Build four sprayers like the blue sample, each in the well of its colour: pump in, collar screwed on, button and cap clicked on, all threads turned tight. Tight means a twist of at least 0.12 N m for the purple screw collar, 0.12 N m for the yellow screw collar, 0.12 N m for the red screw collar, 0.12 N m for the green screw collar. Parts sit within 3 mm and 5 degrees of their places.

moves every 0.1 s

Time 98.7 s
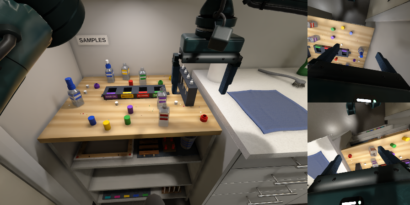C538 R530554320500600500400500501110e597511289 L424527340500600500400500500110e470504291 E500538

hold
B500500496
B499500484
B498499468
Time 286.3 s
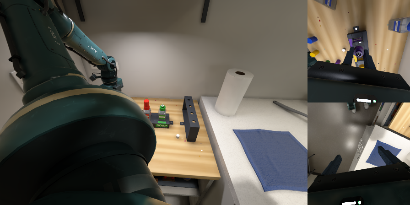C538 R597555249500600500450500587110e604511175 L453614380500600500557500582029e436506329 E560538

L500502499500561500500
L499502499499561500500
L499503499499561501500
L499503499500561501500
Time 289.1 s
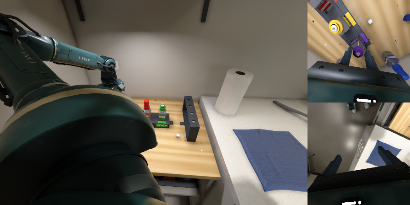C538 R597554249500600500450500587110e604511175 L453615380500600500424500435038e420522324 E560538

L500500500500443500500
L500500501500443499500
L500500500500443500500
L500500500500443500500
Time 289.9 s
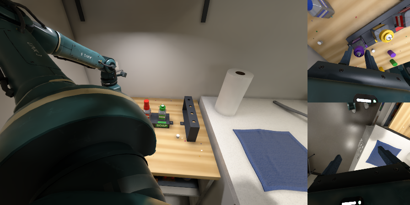C538 R597554249500600500450500587110e604511175 L453615380500600500572500431038e425516326 E560538

L500500501501444500500
L500500500500444500500
L501499500500443500500e509492503
L500499500501443500500
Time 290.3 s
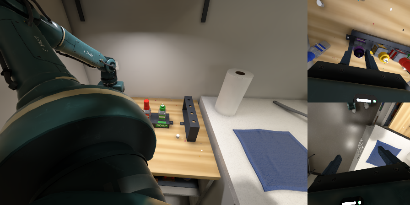C538 R597554249500600500450500587110e604511175 L453615380500600500600500508038e429512327 E560538

L501500500501443500500
L500500500500443499500
L500500501500444499500
L500500501500444500500
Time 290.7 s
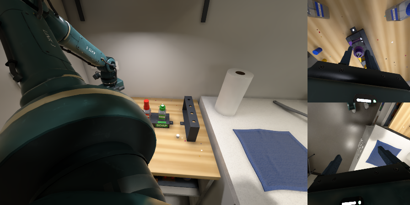C538 R597554249500600500450500587110e604511175 L453615380500600500561500579038e435507329 E560538

L500500500500443500500e516490505
L501500500501443500500
L501500500500444500500
L501500500500444499500
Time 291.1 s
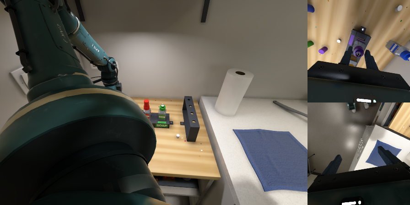C538 R597554249500600500450500587110e604511175 L453615380500600500482500598038e443503332 E560538

L500499500501445499500
L500499500500451500500e516494504
L501500500500459500500
L501500500500470499500
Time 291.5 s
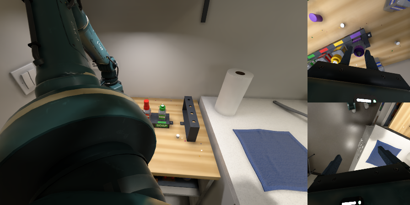C538 R597554249500600500450500587110e604511175 L453615380500600500421500561038e450500334 E560538

L500500500500481499485
L499500500500491500500
hold
hold
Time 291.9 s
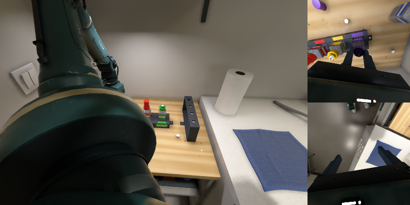C538 R597554249500600500450500587110e604511175 L453615380500600500411500546029e452500334 E560538

hold
hold
L500500500500514500500
L500500500500530500500
L499501500500543500500
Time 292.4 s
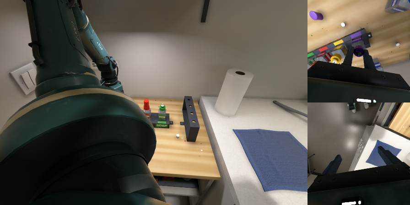C538 R597554249500600500450500587110e604511175 L453615380501600500428500570029e450500333 E560538

L499501500500551501500
L499501500500555501500e479508494
L499501500500556501500
L499501500500556501500
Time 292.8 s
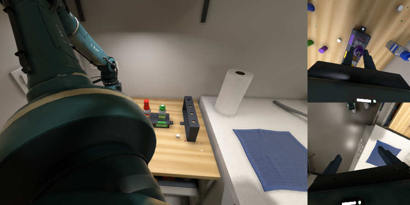C538 R597554249500600500450500587110e604511175 L453615380500600500502500600029e441504331 E560538

L499501500500556501500
L499501500500556500500
L499501500500556500500e481512494
L499501500500556501500
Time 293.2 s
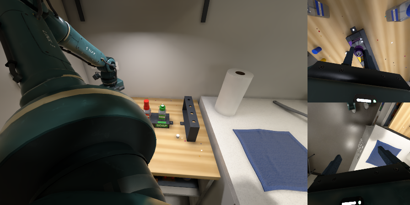C538 R597554249500600500450500587110e604511175 L453615380500600500575500566029e433508329 E560538

L499501500500556501500
L499501500500556501500
L499501500500556501500
L499502500500556501500
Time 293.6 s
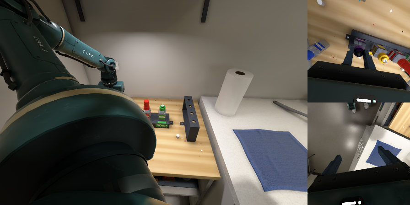C538 R597555249500600500450500587110e604511175 L453615380500600500599500490029e428512327 E560538

L499502500499557501500
L499502500499557501500e490512497
L500502500500556501500
L500502500500556500500
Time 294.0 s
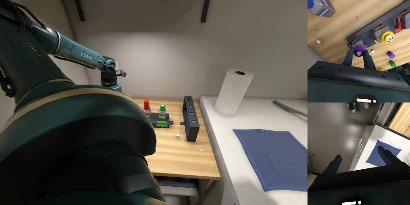C538 R597554249500600500450500587110e604511175 L453615380500600500559500419029e424517326 E560538

L500502500500557500500
L500502500499557500500
L500502499499556501500
L500502499500556501500e493511498
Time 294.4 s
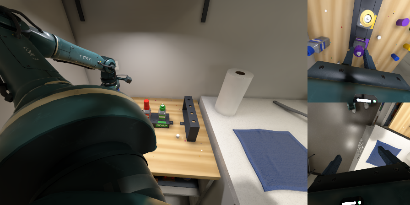C538 R597554249500600500450500587110e604511175 L453615380500600500480500402029e422520325 E560538

L500502499499557500500
L500502499499557500500
L500502499499555500500
L500502499499549501500
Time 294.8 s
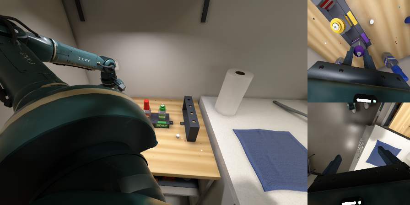C538 R597554249500600500450500587110e604511175 L453615380500600501415501447029e419523323 E560538

L500502499499541501500
L499502498499530500500
L499502498499519500510
L499502499499509501509
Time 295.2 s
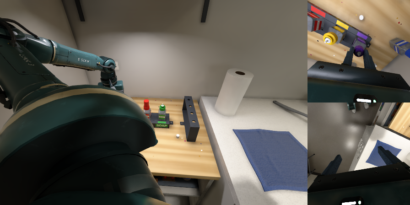C538 R597554249500600500450500587110e604511175 L453615380501600501401501484029e418524323 E560538

hold
hold
L499502499
hold
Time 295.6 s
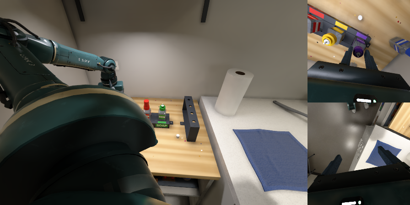C538 R597554249500600500450500587110e604511175 L453616380500600500401500485038e419525323 E560538

hold
hold
L500500500500497500500
L500500500500482500500
